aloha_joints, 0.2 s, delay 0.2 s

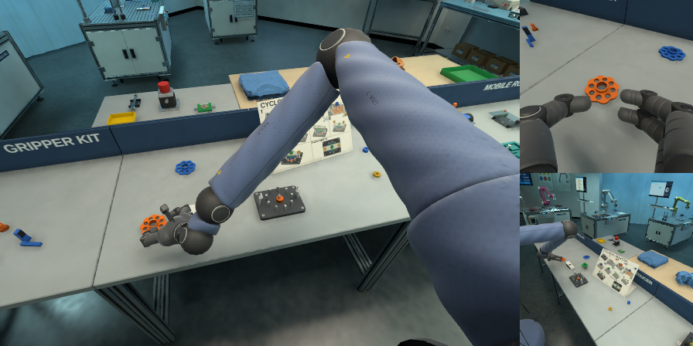R joints 94 12 -131 123 -11 -64 -137, 653 176 71, 67 47 -58, 54 -84 -5, 39, tips 0 -33 159, 15 29 160, -15 29 160. Torso joints 788. Base. Head -13 44. Camera 138 -23 747, 70 -16 -70, -23 -97 0
[1.647, 0.203, -2.287, 2.146, -0.198, -1.112, -2.396, 0.26, 0.000, -0.033, 0.159, 0.015, 0.029, 0.160, -0.015, 0.029, 0.160, 0.788, 0.000, 0.000, 0.000, -0.228, 0.769]

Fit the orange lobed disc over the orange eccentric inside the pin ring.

[1.664, 0.165, -2.323, 2.131, -0.140, -1.105, -2.471, 0.24, 0.000, -0.031, 0.159, 0.015, 0.028, 0.160, -0.015, 0.028, 0.160, 0.788, 0.000, 0.000, 0.000, -0.228, 0.769]
